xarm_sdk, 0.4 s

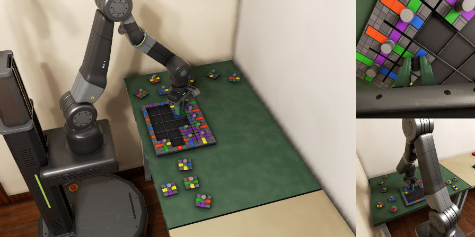R 471 28 35, 1 0 -100, -76 -65 0, 14. Base. Camera 144 -1078 1079, 20 70 -69, 96 -28 0
arm.set_servo_cartesian([470.8, 28.1, 35.2, -179.7, -0.3, -49.3])
arm.set_gripper_position(109)
base.move(0.0, 0.0, 0.0)

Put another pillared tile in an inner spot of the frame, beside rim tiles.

arm.set_servo_cartesian([472.3, 28.8, 34.4, -179.6, -0.2, -49.4])
arm.set_gripper_position(263)
